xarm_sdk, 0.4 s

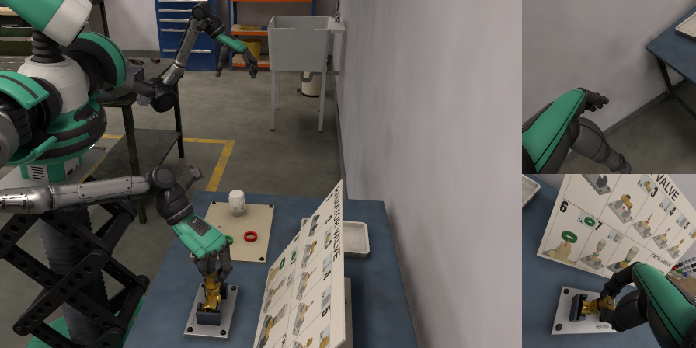R 484 -320 100, 1 -2 -100, 93 -38 1, 14, tips 12 31 124, 24 57 125, 7 62 125, -10 43 56, -22 42 51. L 419 424 299, 0 0 -100, -100 0 0, 96, tips 15 12 123, 21 -106 124, 4 -106 125, -13 -107 122, -28 -104 102. Base. Camera 666 -1027 726, -10 87 -48, 99 11 0
right.set_servo_cartesian([484.3, -320.1, 99.9, 179.2, 0.9, 67.9])
right.set_gripper_position(120)
right.move_thumb(12.4, 31.4, 123.8)
right.move_index(23.5, 57.4, 124.7)
right.move_middle(6.7, 62.4, 124.8)
right.move_ring(-10.1, 42.6, 55.7)
right.move_little(-21.9, 41.6, 51.0)
left.set_servo_cartesian([419.0, 423.5, 299.1, -180.0, 0.0, -90.0])
left.set_gripper_position(850)
left.move_thumb(15.1, 12.0, 123.1)
left.move_index(21.1, -105.6, 124.2)
left.move_middle(4.0, -106.2, 125.3)
left.move_ring(-12.6, -106.9, 121.5)
left.move_little(-28.1, -104.4, 102.2)
base.move(0.0, 0.0, 0.0)

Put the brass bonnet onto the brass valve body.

right.set_servo_cartesian([487.3, -322.9, 97.5, 178.9, 1.3, 17.5])
right.set_gripper_position(2)
right.move_thumb(15.0, 50.8, 117.1)
right.move_index(22.3, 52.2, 123.0)
right.move_middle(5.8, 48.8, 118.8)
right.move_ring(-10.6, 42.2, 56.0)
right.move_little(-21.4, 41.3, 51.2)
left.set_servo_cartesian([419.9, 423.5, 298.8, -180.0, 0.0, -90.0])
base.move(-0.1, -0.2, 0.0)
